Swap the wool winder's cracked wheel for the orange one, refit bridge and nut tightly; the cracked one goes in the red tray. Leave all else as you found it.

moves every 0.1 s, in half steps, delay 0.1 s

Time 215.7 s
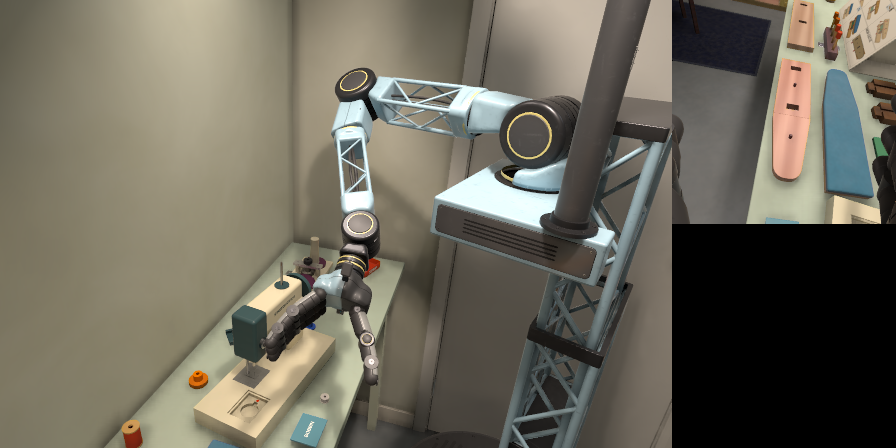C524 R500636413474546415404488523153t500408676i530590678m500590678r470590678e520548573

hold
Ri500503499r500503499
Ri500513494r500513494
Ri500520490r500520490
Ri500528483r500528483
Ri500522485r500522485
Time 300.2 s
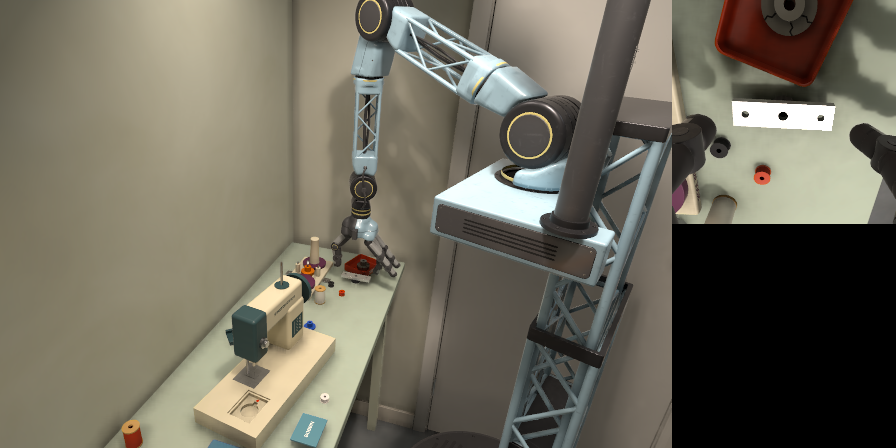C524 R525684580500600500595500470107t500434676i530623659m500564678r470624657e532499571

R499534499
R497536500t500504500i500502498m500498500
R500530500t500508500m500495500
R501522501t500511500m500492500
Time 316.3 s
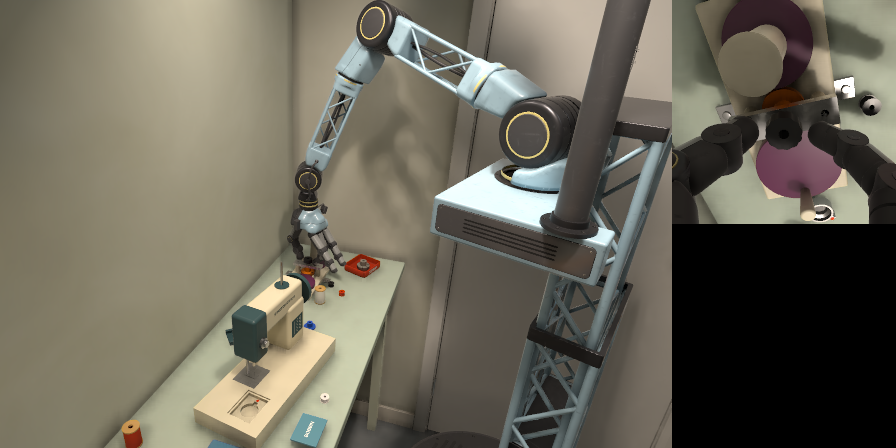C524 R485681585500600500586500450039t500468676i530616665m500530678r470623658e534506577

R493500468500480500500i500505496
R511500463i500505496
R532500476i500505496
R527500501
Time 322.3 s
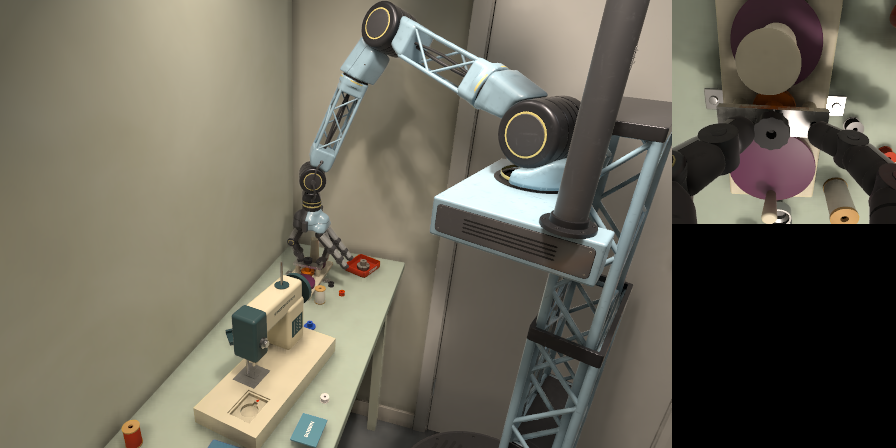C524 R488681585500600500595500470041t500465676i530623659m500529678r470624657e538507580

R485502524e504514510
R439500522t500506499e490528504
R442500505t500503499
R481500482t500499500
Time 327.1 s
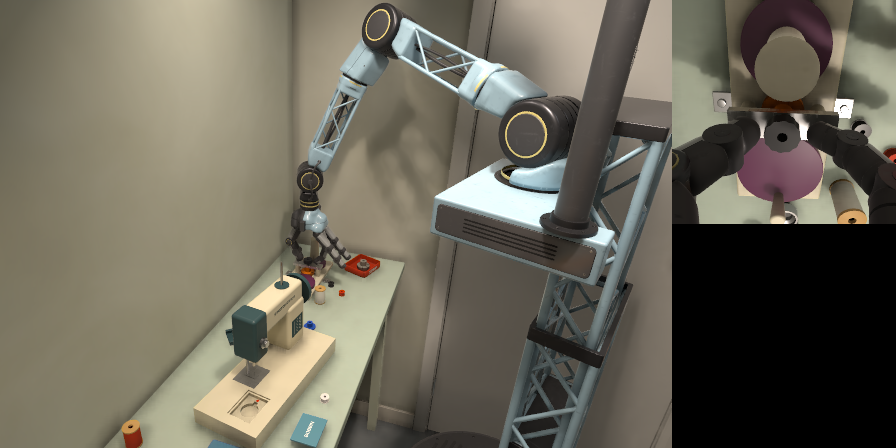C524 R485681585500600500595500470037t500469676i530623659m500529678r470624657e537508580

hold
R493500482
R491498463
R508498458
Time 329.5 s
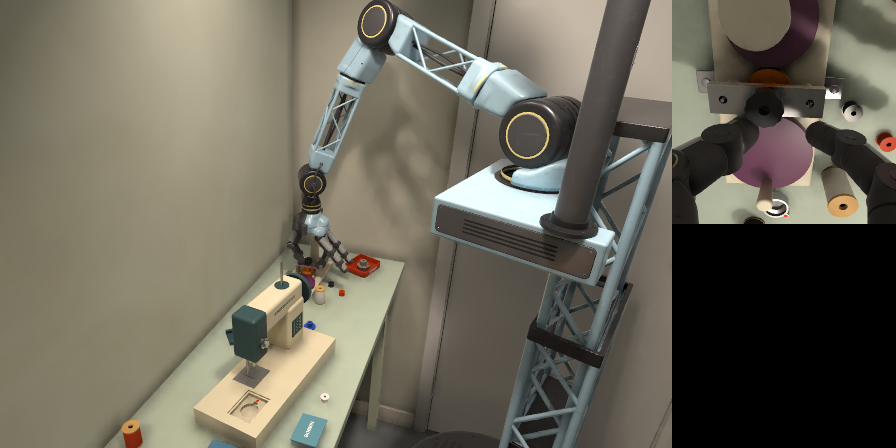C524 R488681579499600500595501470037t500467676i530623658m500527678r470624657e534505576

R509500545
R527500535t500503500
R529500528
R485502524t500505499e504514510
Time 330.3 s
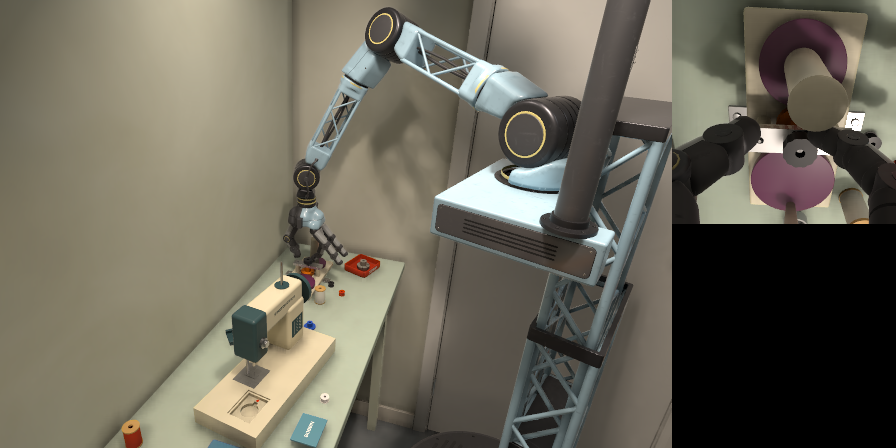C524 R482681590501600500595499470039t500470676i530623658m500531678r470624657e539510582

R493500459
R477502466m500497499
R477500475m500495499
R518498473
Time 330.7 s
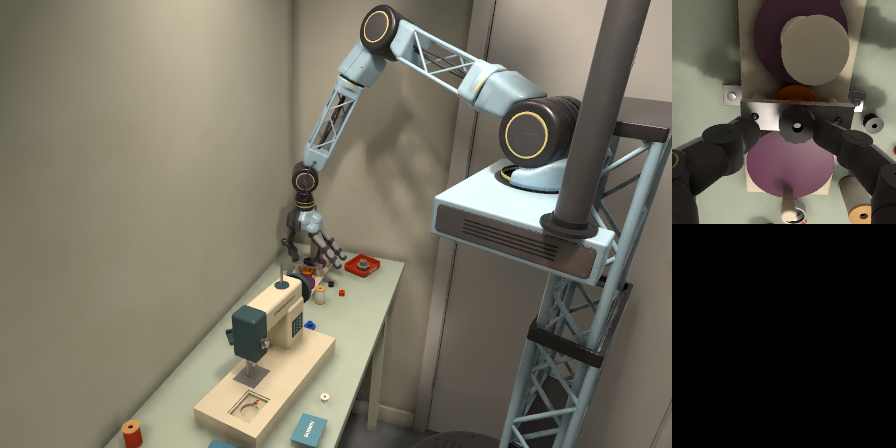C524 R481681584500600500595500470042t500469676i530623658m500534679r470624657e535509579

R559498471m500493498
R554498491m500497499
R517498520m500501500
R500502540
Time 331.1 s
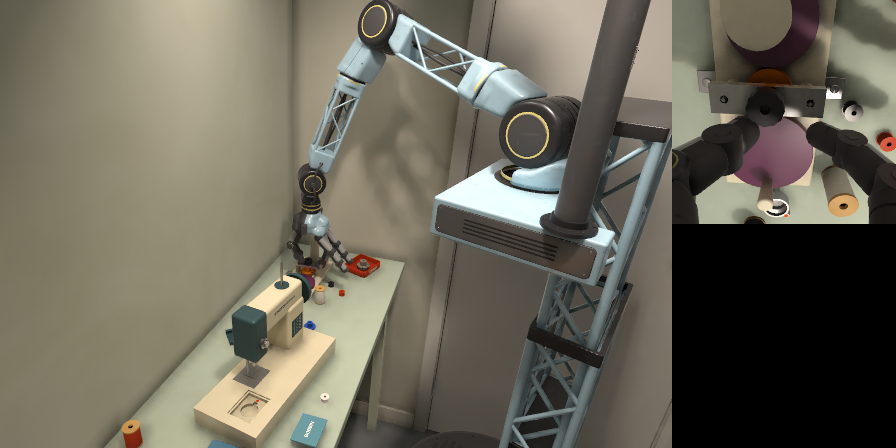C524 R488681579500600500595501470037t500467676i530623658m500528677r470624657e534505576

R510502547
R526500537
R529500528t500504499
R485502524t500505499e504514510
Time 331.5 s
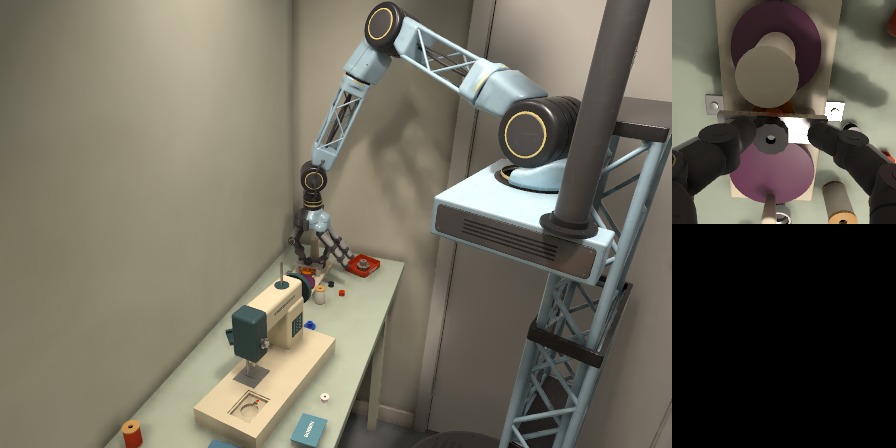C524 R489681587500600500595500470041t500465676i530623658m500529678r470624657e540507581

R439502522t500506499
R443500503t500503500
R481500482t500500501
R501498465t500499500
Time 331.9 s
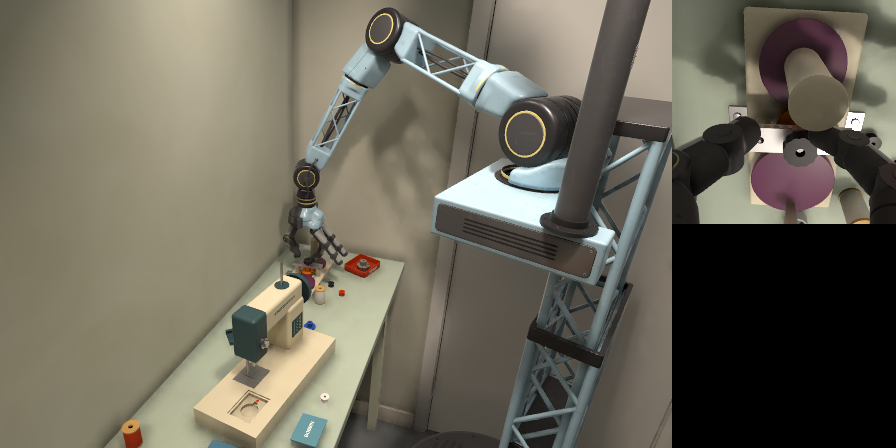C524 R482681590501600500595499470038t500470676i530623658m500531678r470624657e539511583

R493500459m500497500
R477502466
R473500476m500495500
R500498483m500494499
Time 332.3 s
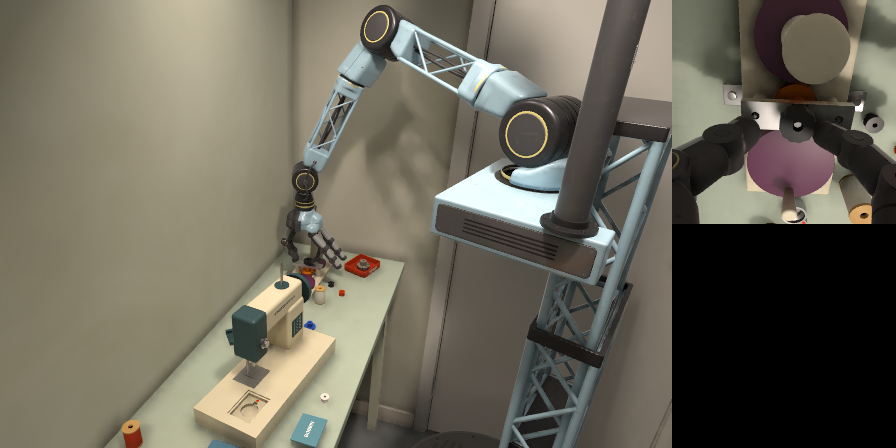C524 R481681583500600500595500470042t500469676i530623658m500534679r470624657e535509579

R527498487m500492498
R537500508
R524500527m500499500
R512500528m500502500
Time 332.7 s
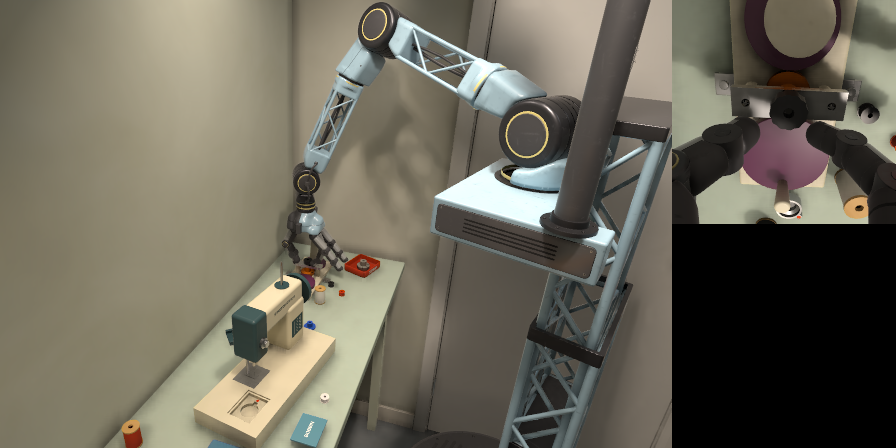C524 R484681581500600500595500470036t500469676i530623658m500527677r470624657e535507578

hold
Rm500502500
hold
hold
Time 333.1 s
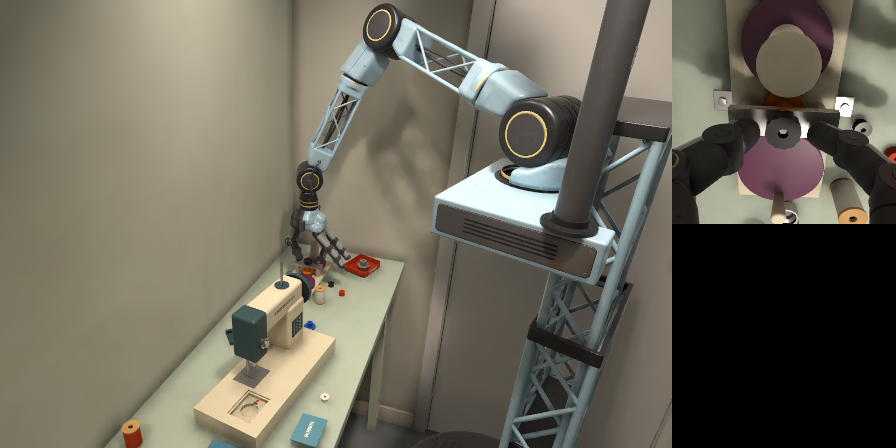C524 R485681585500600500595500470037t500469676i530623658m500529678r470624657e538508580

R494500486
R493500470
R504500467
R520500483e490486485
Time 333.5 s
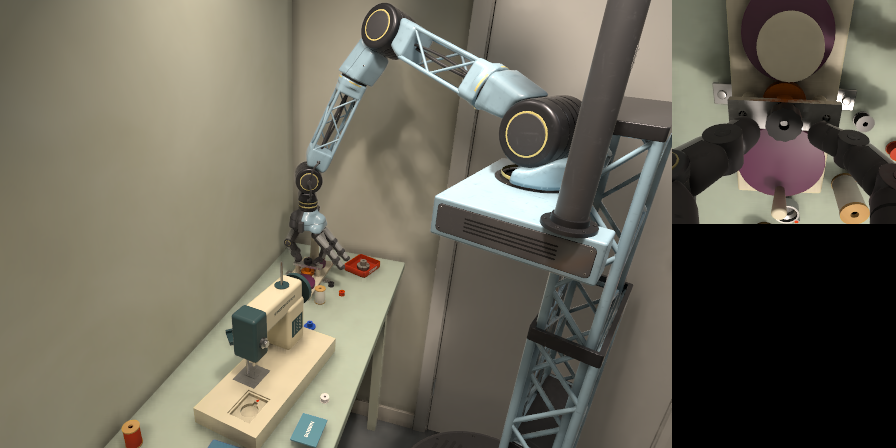C524 R484681582500600500595500470038t500469676i530623658m500529678r470624657e536508579

R520500511e507492501
R510500532
R512500542
R519502541
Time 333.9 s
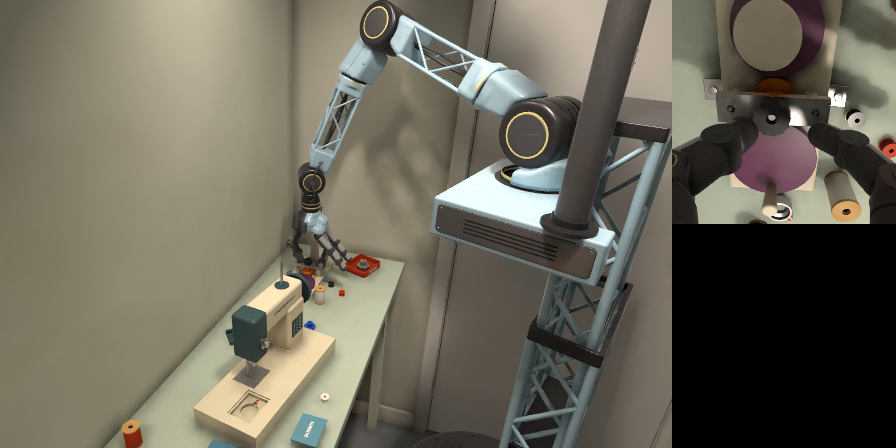C524 R486681582500600500595500470039t500467676i530623658m500529678r470624657e536506578

R496500533
R465500519
R460500495
R483502472
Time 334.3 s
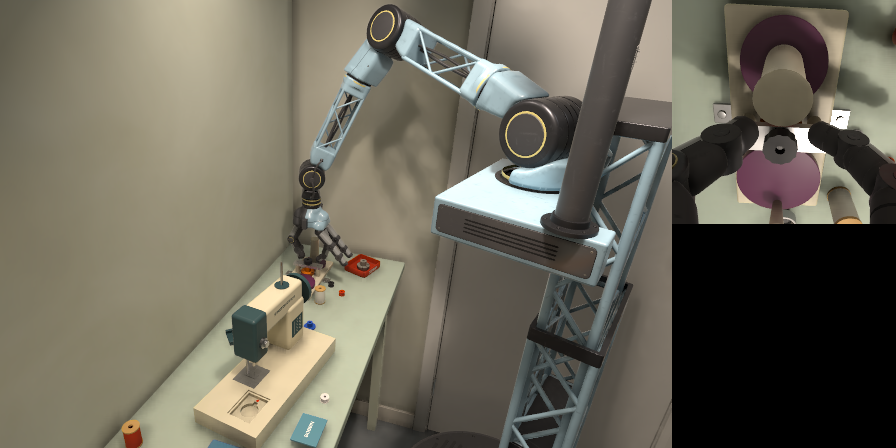C524 R484681589500600500595500470038t500468676i530623658m500529678r470624657e539510582

R488500461
R486498463m500497500
R507500470m500497500
R538500478m500497500
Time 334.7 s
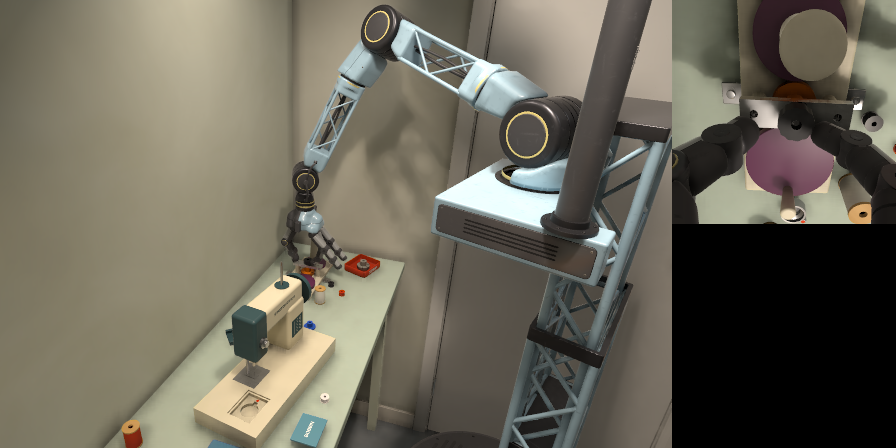C524 R482681583500600500595500470040t500468676i530623658m500531678r470624657e536509579

R538498501
R517498528m500500501e517500514
R512502542m500501500
R520502542
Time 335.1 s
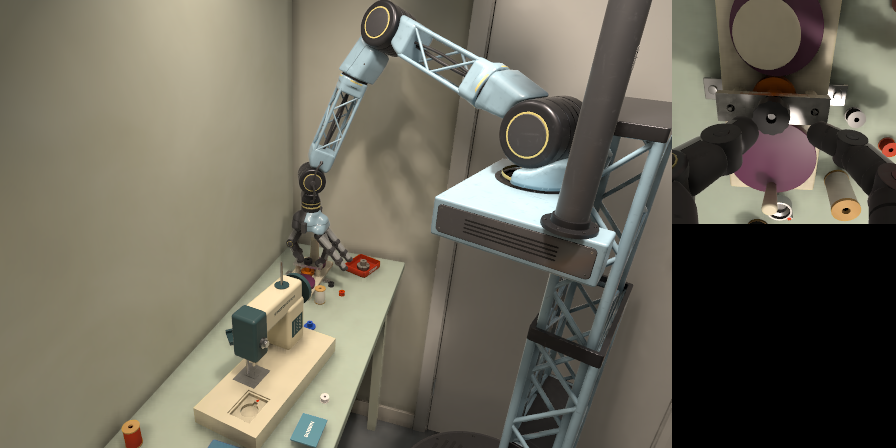C524 R486681582500600500595501470039t500467676i530623658m500529678r470624657e536506578

R509500528
R486500514
R476502490
R481500473
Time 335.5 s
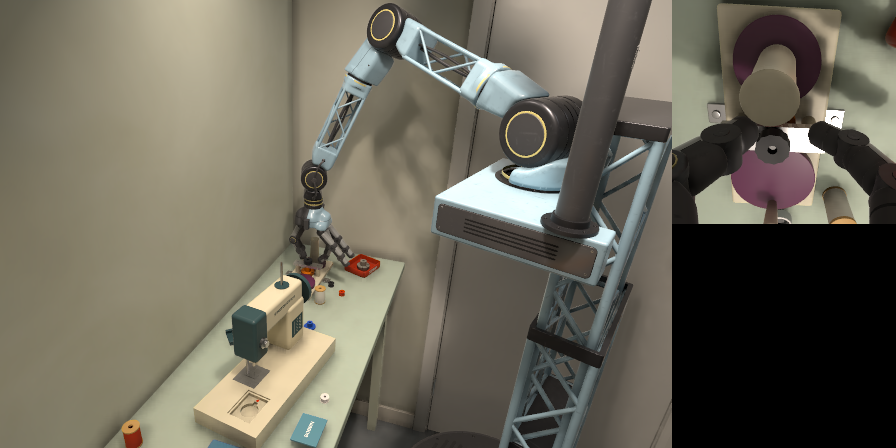C524 R488681588500600500595500470039t500468676i530623658m500530678r470624657e540508582

R493498476
R497498489
hold
hold
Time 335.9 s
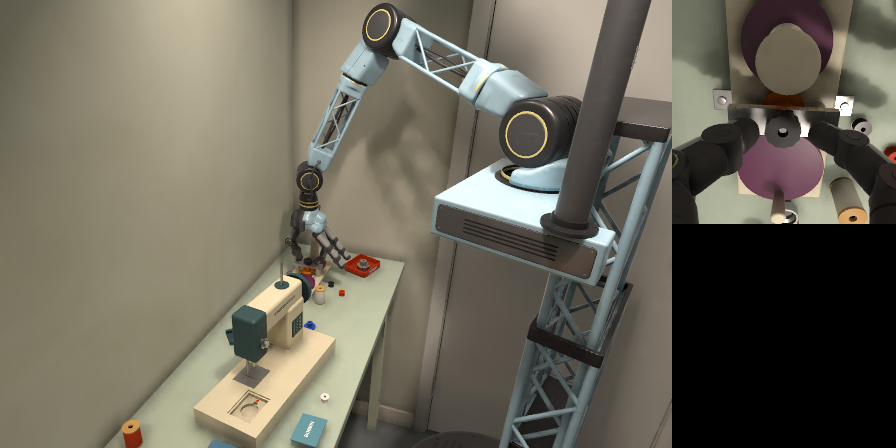C524 R485681585500600500595500470039t500468676i530623658m500530678r470624657e537508580

hold
R500502503500486500500
R500506503500470500500
R500506503500456500500
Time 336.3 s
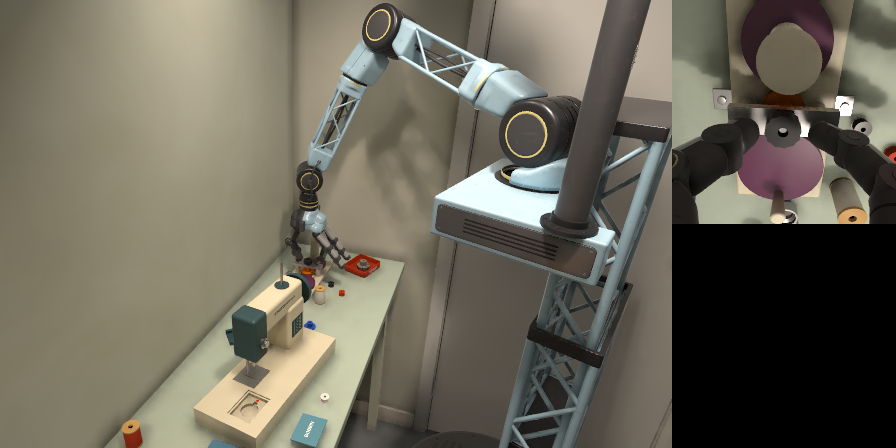C524 R485681585500600500596500472039t500468676i530623658m500530678r470624657e538508580

R501502501500454500500
R501502499500468500500
hold
hold
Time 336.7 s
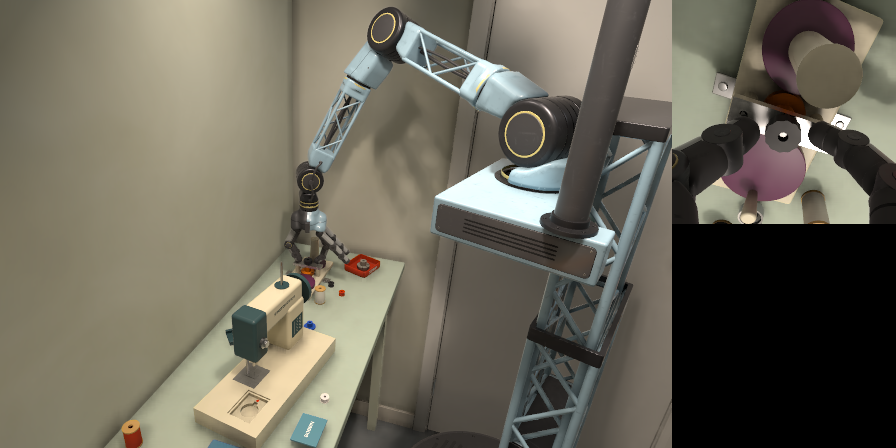C524 R485682585500600500600500500038t500469676i530623658m500530678r470624657e541510584

Rt500501500m500499500
Rt500504500m500495500
Rt500508500m500492500
Rm500493500
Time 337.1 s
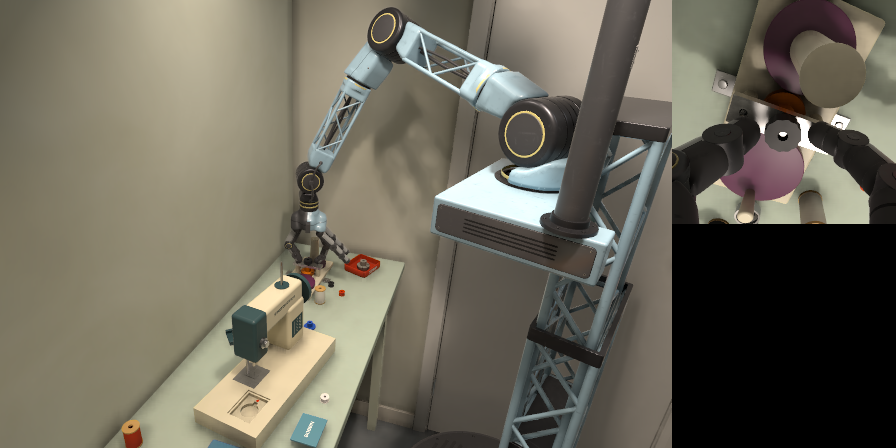C524 R485682585500600500600500501036t500470676i530623658m500529678r470624657e541511584

Rt500508498i500499500m500486496r500497502
Rt500519492i500497503m500470486r500494505
Rt500531484i500494505m500454472r500493506
Rt500534482i500493505m500451469r500492506
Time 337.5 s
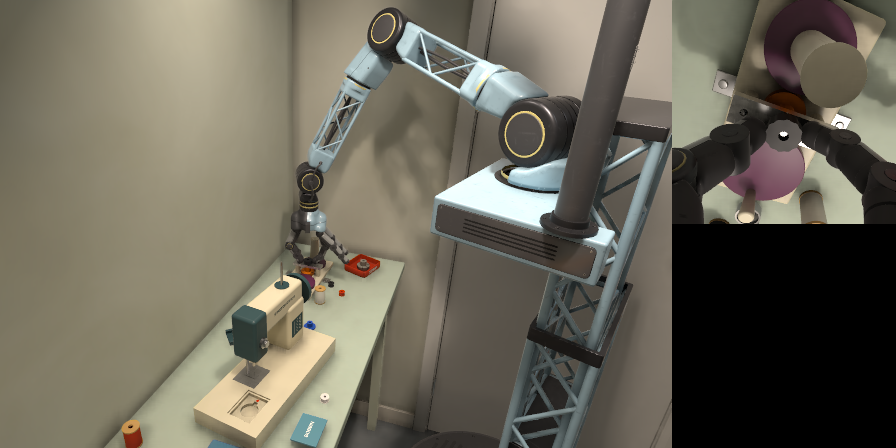C524 R485682585500600500600500501024t500475675i530620661m500522677r470622659e541511584

R500498500500506500500t500535482i500492506m500450469r500492506
R501498501500532500500t500534483i500492506m500450470r500492506e484490485
R501498501500562500500i500492505r500492505
R500498500500580500500i500494504r500492505
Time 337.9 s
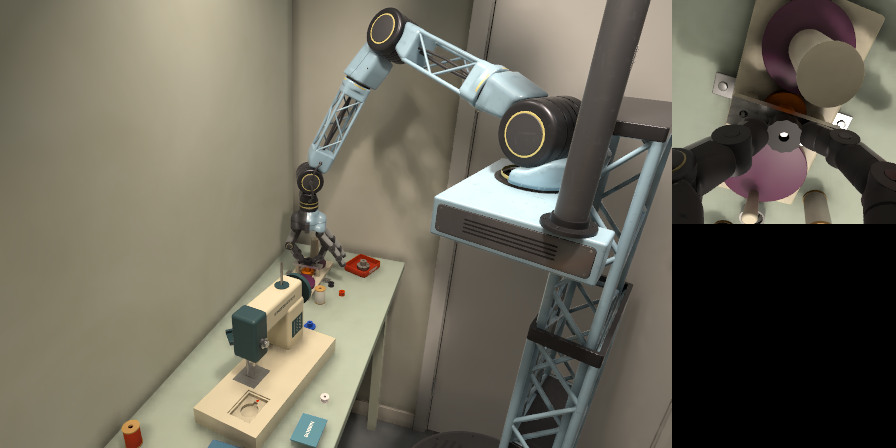C524 R485682585500600500600500492022t500476674i530612667m500522676r470612667e540510583

R500498500500584500500i500497502r500492505
R500498500500582500500i500496502r500492505
R500498500500578500500i500498501r500492504e469488469
R500498500500552500500
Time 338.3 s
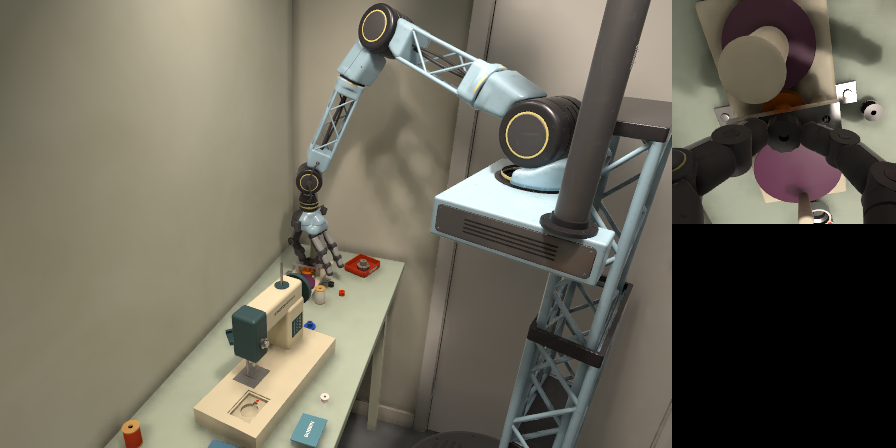C524 R485682585500600500580500440022t500477674i530606672m500522676r470603673e534508577

Ri500497501
Rr500497501
hold
Ri500495502
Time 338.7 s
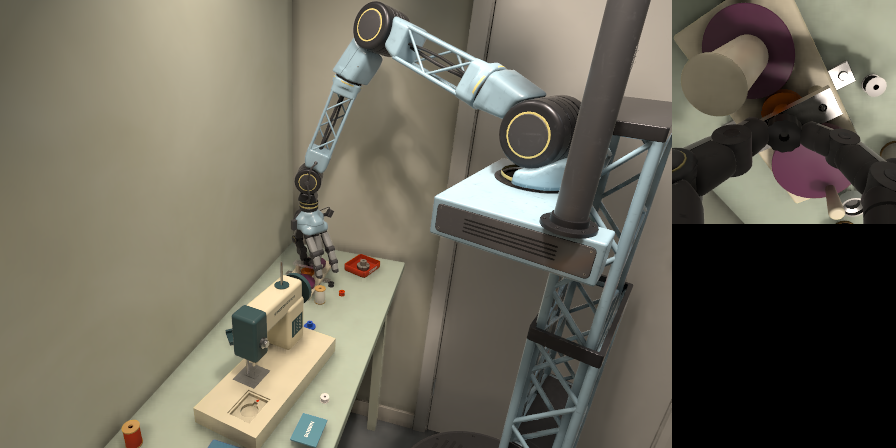C524 R485682585500600500565500424022t500477674i530601674m500521676r470596676e531507574

Rt500518493i500498501m500472488
Rt500501500i500501499m500499500r500501500
Rt500499500i500503499m500500501
Rm500500499
Rt500499499m500499499
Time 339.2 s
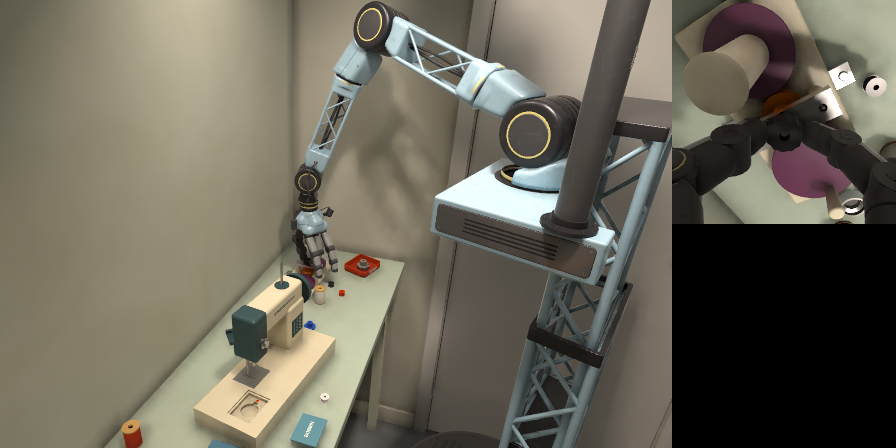C524 R485682585500600500565500424026t500475675i530600674m500524677r470596676e531506574

Rm500500499
Rt500497500m500502500
Rt500497500
hold
Ri500509495m500502500r500511494
R501498501500492500500t500498501i500515490m500502501r500517490
R503496500500480500500t500498501i500518488m500502501r500516490
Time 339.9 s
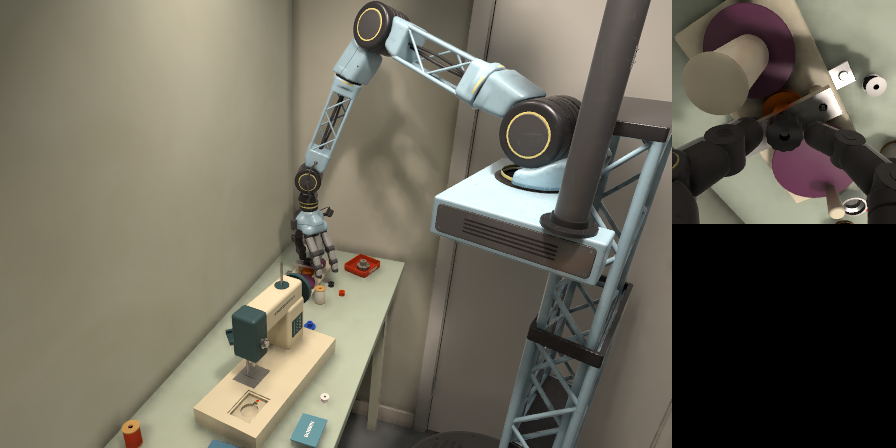C524 R485682585500600500565500424032t500471674i530603673m500526677r470598675e531506574

R503494500500460500500t500498501m500502501r500516489
R501496499500436500500t500498501i500509492r500513490
R501498501500420500500i500505495r500510492e529512528
R500500500500416500500i500504496m500501500
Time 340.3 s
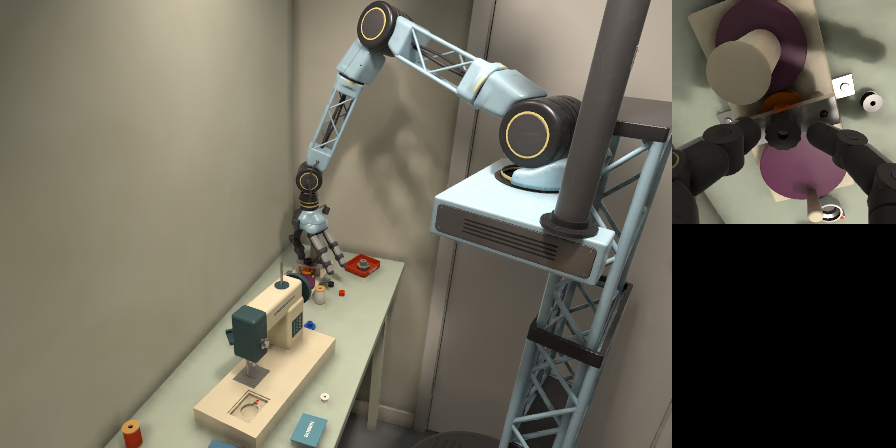C524 R485681585500600500582500443036t500469675i530620661m500529678r470619662e535507577

R499500501500416500500
R500500500500416500500
R501502501500426500500
R500504500500444500500
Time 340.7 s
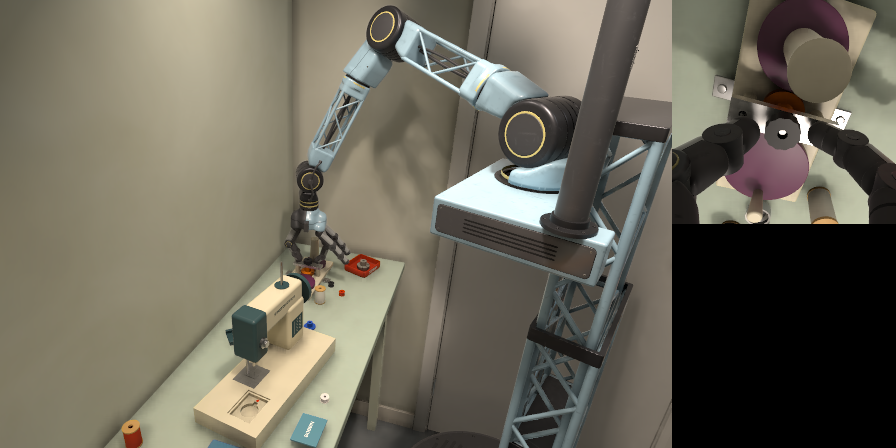C524 R485681585500600500600500499038t500469676i530624657m500529678r470624657e541510584

R500504500501466501500
hold
R503500500500498500500
hold
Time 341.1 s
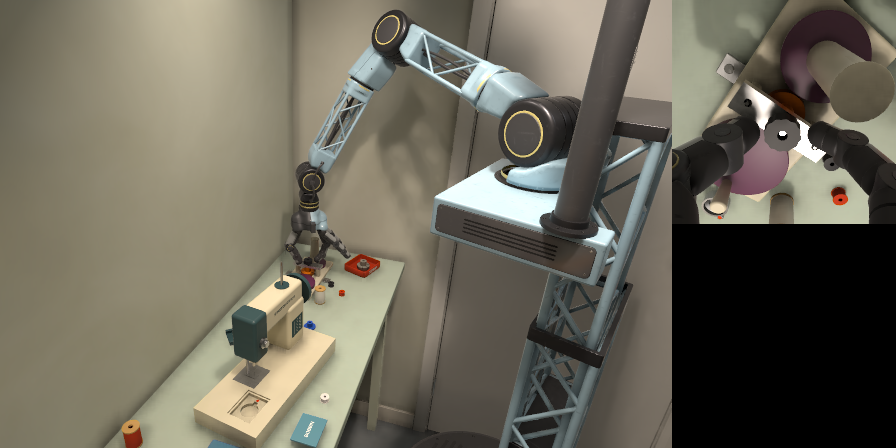C524 R485682585500600500596500527037t500469676i530624657m500529678r470624657e544512586

Rt500504500m500497500
Rt500507500m500493500
R500500500t500510500m500490500
Rt500502500m500495500
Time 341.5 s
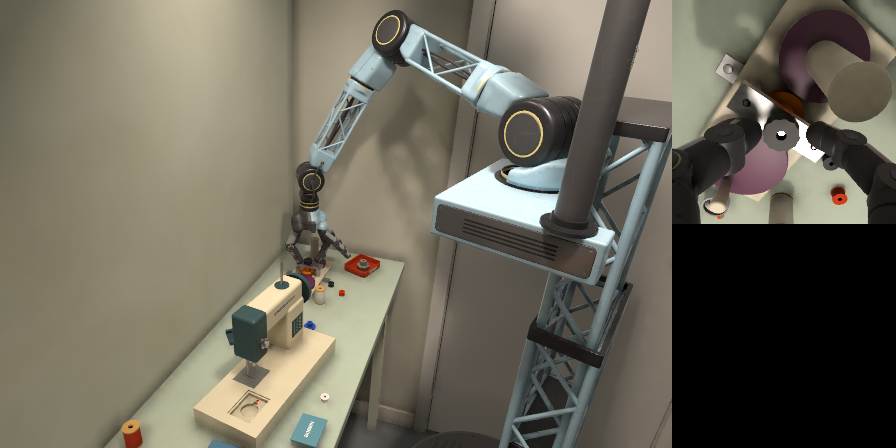C524 R485682585500600500596500527032t500471676i530624657m500527678r470624657e544512586

Rt500499500m500499500
Rt500514495i500498502m500480492r500497502
Rt500528488i500495504m500462480r500493506
Rt500539480i500492506m500449467r500492506
R500500500500514500500i500492506r500492506
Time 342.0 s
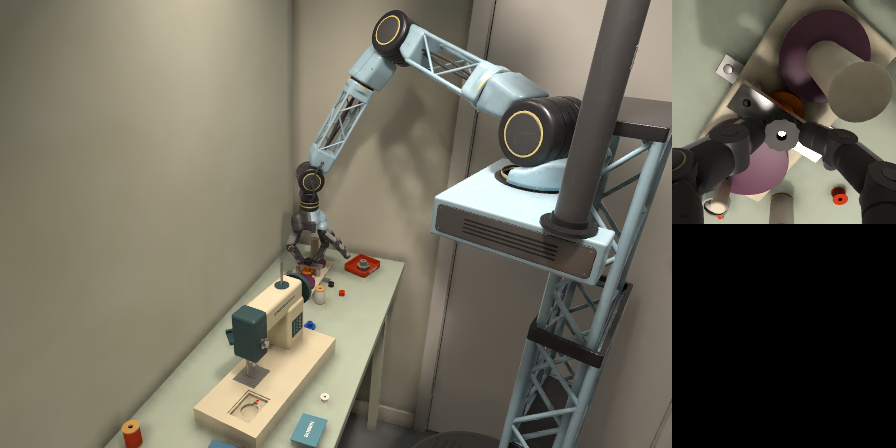C524 R485682585500600500596500527023t500474676i530622659m500521677r470621660e544512587

R500500500500536500500i500492506r500492506e480490483
R500498500500556500500i500492505r500492505
R500498500500564500500i500492505r500492505
R500498500500566500500i500492505r500492505
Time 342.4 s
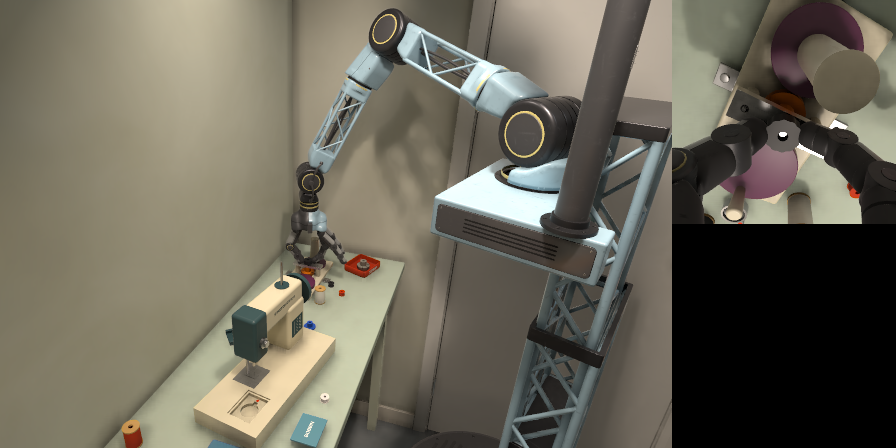C524 R485682585500600500600500506022t500476675i530612666m500520677r470611667e541511584

R500498500500566500500t500536482i500494504r500492505
R501498499500554500500i500494504r500492505
Ri500494504r500491504
R501498501499510501500i500493504m500449468
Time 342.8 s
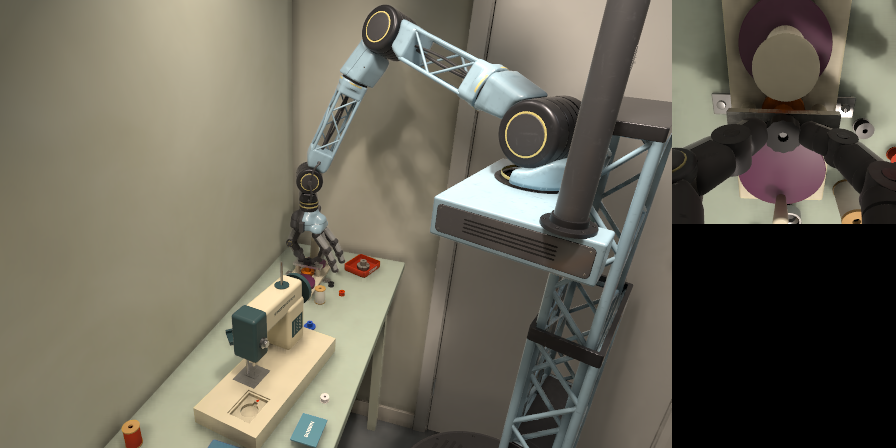C524 R485682585500600500593500464022t500476675i530604671m500521677r470602673e537509580

Ri500493504r500496502
hold
R500498500500504500500
R500498500500518500500
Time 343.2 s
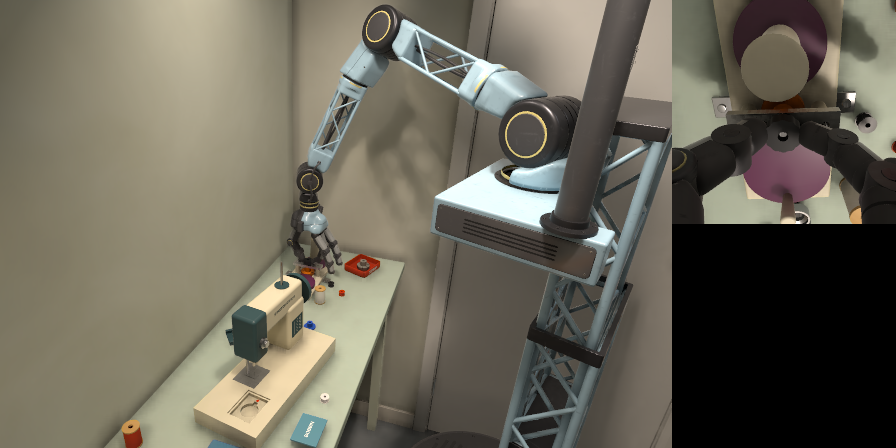C524 R485682585500600500592500461022t500476675i530597676m500521677r470595676e537509580

R500498500501532501500
R500498500501528501500
hold
hold
